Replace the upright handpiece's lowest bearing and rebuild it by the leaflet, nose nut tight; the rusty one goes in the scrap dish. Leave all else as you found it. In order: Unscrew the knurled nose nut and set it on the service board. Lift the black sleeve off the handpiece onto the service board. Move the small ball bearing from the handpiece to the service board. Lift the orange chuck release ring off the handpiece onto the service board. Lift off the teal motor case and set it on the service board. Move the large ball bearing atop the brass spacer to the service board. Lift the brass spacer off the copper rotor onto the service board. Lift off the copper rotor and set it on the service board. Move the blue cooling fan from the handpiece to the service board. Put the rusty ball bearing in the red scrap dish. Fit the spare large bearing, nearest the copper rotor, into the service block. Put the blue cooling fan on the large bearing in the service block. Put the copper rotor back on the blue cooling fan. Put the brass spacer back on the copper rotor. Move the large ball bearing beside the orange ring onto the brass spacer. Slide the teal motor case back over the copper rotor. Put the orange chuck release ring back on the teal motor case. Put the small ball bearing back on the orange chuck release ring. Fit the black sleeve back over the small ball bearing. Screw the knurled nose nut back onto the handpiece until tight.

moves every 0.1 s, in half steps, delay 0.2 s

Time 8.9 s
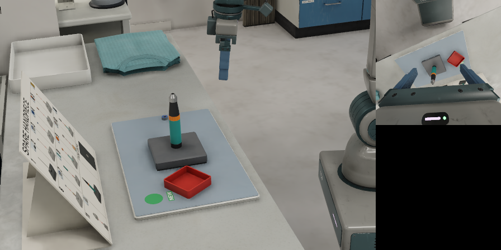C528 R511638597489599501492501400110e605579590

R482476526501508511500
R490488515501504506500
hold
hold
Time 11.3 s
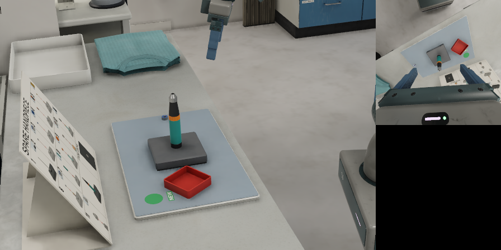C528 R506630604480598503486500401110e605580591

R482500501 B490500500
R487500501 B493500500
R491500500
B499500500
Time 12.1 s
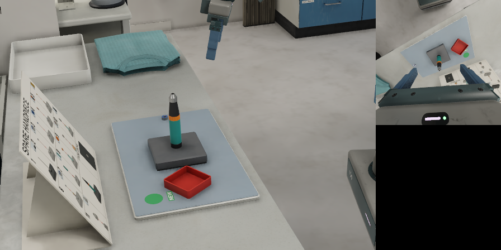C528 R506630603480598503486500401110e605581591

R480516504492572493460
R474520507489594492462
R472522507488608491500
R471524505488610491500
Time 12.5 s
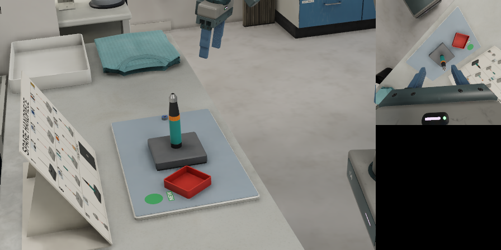C528 R502633604486599505443496418037e598582591

R470524503488612491500
R471524505488612491500
R470526503489612492500
R470528503491612496500
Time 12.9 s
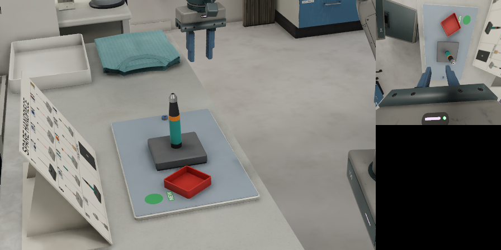C528 R496638605497600504401497484036e585587590

R468528504495612498500
R467528507499612498500
R466530505500612500500
R466532505500612500500
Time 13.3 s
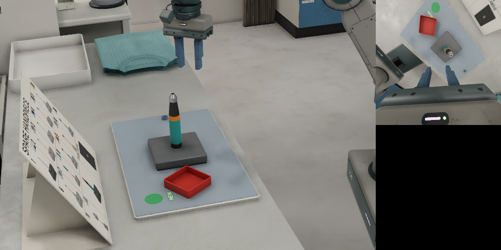C528 R490643606500600500414500551036e578590589

R469530506500610500500
R469530506502604499500
R474526503502588499500
R480522504500570500500e475520480
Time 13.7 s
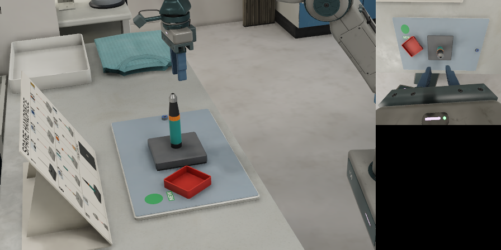C528 R484649607500600500476501597036e570595587

R486518503500552500500e474524462
R489512501500536500500e472530445
R493504499501520502500e479524454
R497500502501508502500
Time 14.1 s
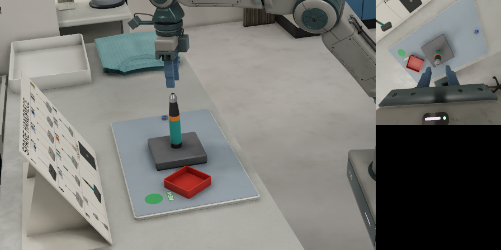C528 R480654608501600500522500598036e563600582

hold
R501500502
hold
hold
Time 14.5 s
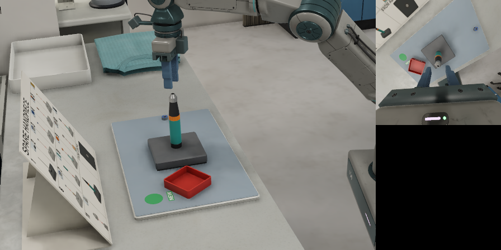C528 R479654608500600500528500596036e561603576

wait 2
R502516499
R503532496
R503542496
R501540497
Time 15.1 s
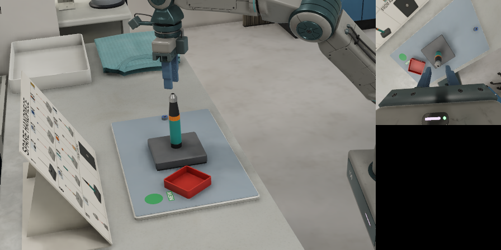C528 R479655608500600500528500596036e561603576

R502532499
R500524500
R500512500
hold
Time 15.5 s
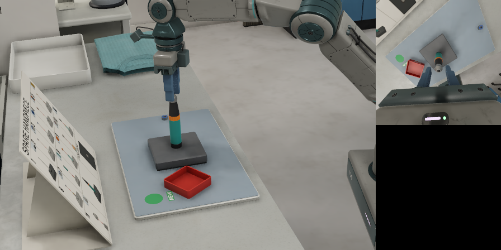C528 R480663607500600500528500596036e561603574

hold
R500500500500500500464
hold
hold
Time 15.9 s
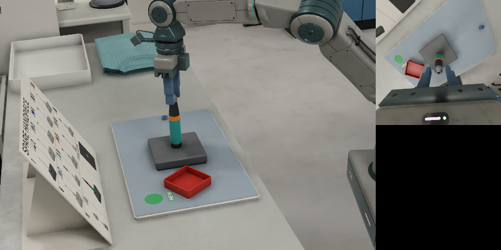C528 R479664607500600500528500596036e561603574

hold
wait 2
R500500500500490500500
R500500500500480500500
R500500500500474500500
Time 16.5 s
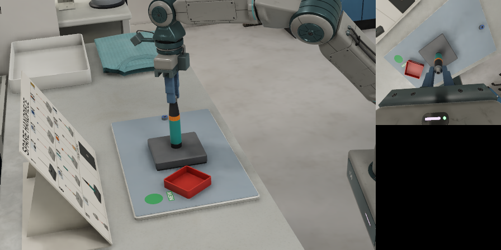C528 R480664607500600500525500597020e561603574

R499500498500468500500
R499500498500462500500
R499500498498456501500
R499500498498450501500
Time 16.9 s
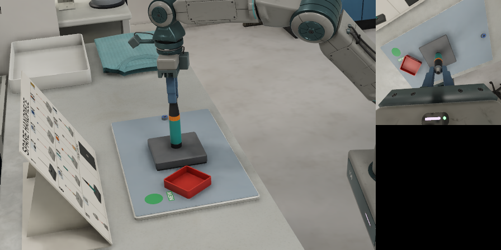C528 R480664607500600500504500600020e561603576

R501500497498442501500
R501500497498432501500
R501500497498420501500
R501500497500402500500
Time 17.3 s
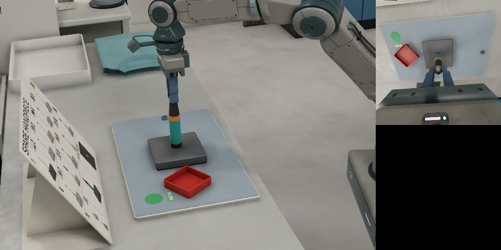C528 R480664607500600500470500595020e562602577

R501500497500386500500
R501500497497378499500
R501500497497376499500
R501500497497376499500
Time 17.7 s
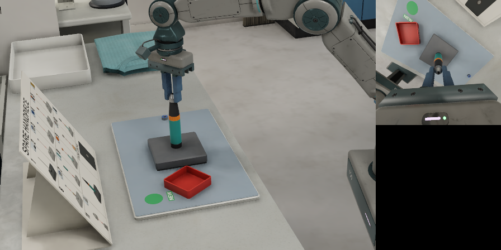C528 R479664607500600501409500542020e564600583

R501500497498376501500
R501500497498376501500
R501500497497376499500
R501500497499376498500
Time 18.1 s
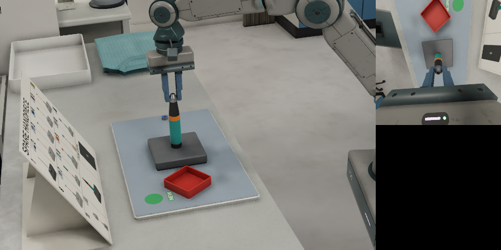C528 R479664607500600500405500467020e565599586

R503500496500376500500
R503500496498376501500
R503500496497376499500
R503500496499376498500
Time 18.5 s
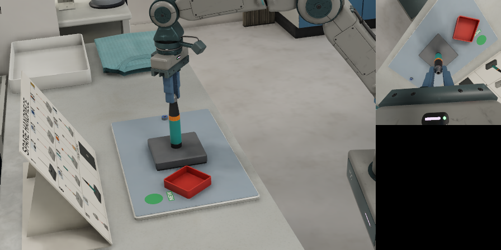C528 R479664607500600501465500406020e566598591

R503498496499376498500
R503498496498376501500
R502498499498376501500
R502498499497376499500
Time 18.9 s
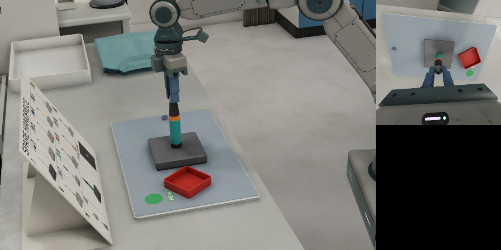C528 R479664607500600501559501419020e566598597

R502498499499376498500
R501498497500376500500
R501498497498376501500
R501498497498376501500e502500515
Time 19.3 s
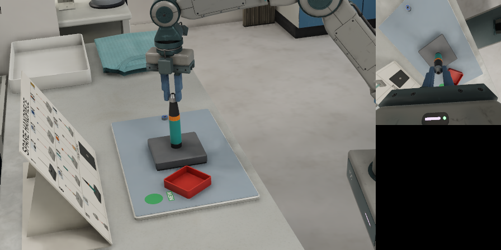C528 R479664607500600500599500484020e567598600

R501498497498376501500
R501498497498376501500
R501498497498382501500
R501498497498410501500
